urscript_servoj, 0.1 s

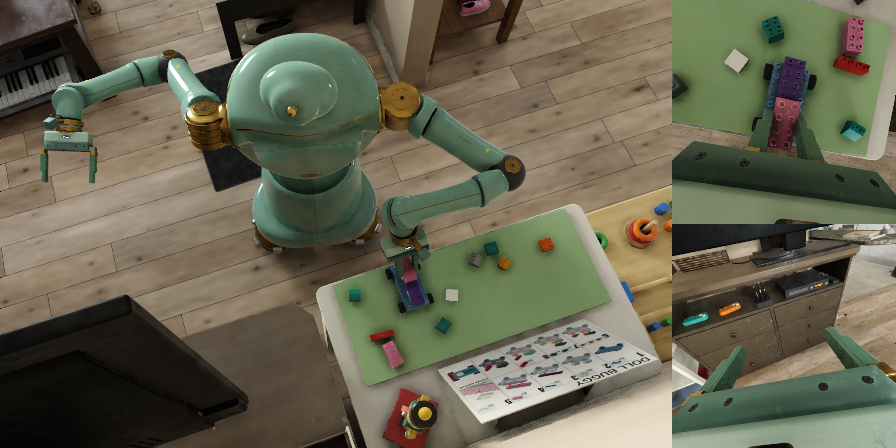R joints -47 17 92 107 -74 73 -86, 181 -641 155, 93 -12 -36, -9 -99 10, 110. L joints 101 55 -81 134 -157 117 49, 507 226 89, 42 10 -90, 22 -98 -1, 31. Torso joints 144. Base. Camera 937 5 1635, -35 3 -94, 11 99 -1
servoj([-0.8272, 0.2933, 1.6140, 1.8649, -1.2860, 1.2820, -1.4971]) # right
rq_move(0) # right
servoj([1.7548, 0.9596, -1.4144, 2.3437, -2.7404, 2.0506, 0.8633]) # left
rq_move(184) # left
set_torso([0.144])
set_base([0.000, 0.000, 0.0000])

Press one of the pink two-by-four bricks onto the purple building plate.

servoj([-0.8275, 0.2940, 1.6148, 1.8676, -1.2866, 1.2801, -1.4934]) # right
servoj([1.7316, 0.9625, -1.4185, 2.3377, -2.7438, 2.0290, 0.8697]) # left
rq_move(207) # left
set_base([0.000, 0.000, -0.0003])
